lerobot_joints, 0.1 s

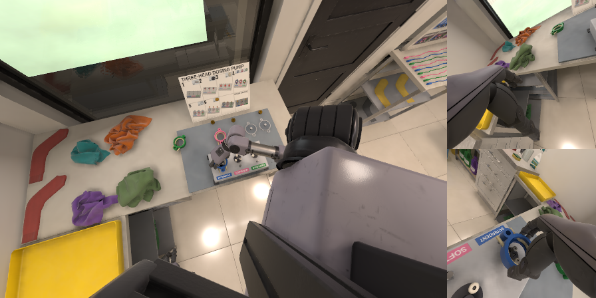R joints -31 13 125 40 -70 -54, 254 -225 927, 0 -1 -100, 55 83 -1, 70, tips 15 5 124, 24 89 126, 5 90 125, -12 43 55, -28 40 51. L joints -39 2 143 13 -69 -19, 250 240 1022, 0 0 -100, -94 34 0, 96, tips 15 12 123, 26 -105 124, 5 -106 125, -16 -106 122, -40 -102 103. Torso joints 647. Base. Camera 177 -49 1732, 10 -30 -95, -94 -33 0
{"right_j1.pos": -31.1, "right_j2.pos": 12.7, "right_j3.pos": 124.6, "right_j4.pos": 39.8, "right_j5.pos": -69.5, "right_j6.pos": -54.0, "right_grip.pos": 73, "right_thumb_x.pos": 15.0, "right_thumb_y.pos": 4.6, "right_thumb_z.pos": 124.5, "right_index_x.pos": 24.3, "right_index_y.pos": 89.2, "right_index_z.pos": 125.6, "right_middle_x.pos": 5.0, "right_middle_y.pos": 89.7, "right_middle_z.pos": 125.3, "right_ring_x.pos": -11.8, "right_ring_y.pos": 43.5, "right_ring_z.pos": 55.5, "right_little_x.pos": -27.7, "right_little_y.pos": 40.1, "right_little_z.pos": 50.5, "left_j1.pos": -39.4, "left_j2.pos": 2.4, "left_j3.pos": 143.3, "left_j4.pos": 13.2, "left_j5.pos": -68.8, "left_j6.pos": -18.8, "left_grip.pos": 100, "left_thumb_x.pos": 15.0, "left_thumb_y.pos": 12.0, "left_thumb_z.pos": 123.1, "left_index_x.pos": 25.9, "left_index_y.pos": -105.4, "left_index_z.pos": 124.4, "left_middle_x.pos": 5.0, "left_middle_y.pos": -106.2, "left_middle_z.pos": 125.3, "left_ring_x.pos": -16.1, "left_ring_y.pos": -106.3, "left_ring_z.pos": 121.7, "left_little_x.pos": -39.7, "left_little_y.pos": -102.0, "left_little_z.pos": 103.2, "t1.pos": 647.5, "forward.pos": 0.0, "left.pos": 0.0, "turn_left.pos": 0.0}

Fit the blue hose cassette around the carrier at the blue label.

{"right_j1.pos": -31.0, "right_j2.pos": 12.5, "right_j3.pos": 124.1, "right_j4.pos": 39.8, "right_j5.pos": -69.3, "right_j6.pos": -54.4, "right_grip.pos": 57, "right_thumb_x.pos": 17.9, "right_thumb_y.pos": 37.7, "right_thumb_z.pos": 120.4, "right_index_x.pos": 23.4, "right_index_y.pos": 73.6, "right_index_z.pos": 125.4, "right_middle_x.pos": 5.0, "right_middle_y.pos": 72.3, "right_middle_z.pos": 123.0, "right_ring_x.pos": -11.6, "right_ring_y.pos": 43.5, "right_ring_z.pos": 55.4, "right_little_x.pos": -27.4, "right_little_y.pos": 39.8, "right_little_z.pos": 50.8, "left_j1.pos": -39.4, "left_j2.pos": 2.4, "left_j3.pos": 143.3, "left_j4.pos": 13.2, "left_j5.pos": -68.8, "left_j6.pos": -18.8, "left_grip.pos": 100, "left_thumb_x.pos": 15.0, "left_thumb_y.pos": 11.9, "left_thumb_z.pos": 123.1, "left_index_x.pos": 25.9, "left_index_y.pos": -105.4, "left_index_z.pos": 124.4, "left_middle_x.pos": 5.0, "left_middle_y.pos": -106.2, "left_middle_z.pos": 125.3, "left_ring_x.pos": -16.1, "left_ring_y.pos": -106.3, "left_ring_z.pos": 121.7, "left_little_x.pos": -39.7, "left_little_y.pos": -102.0, "left_little_z.pos": 103.2, "t1.pos": 647.5, "forward.pos": -0.2, "left.pos": -0.1, "turn_left.pos": 0.0}
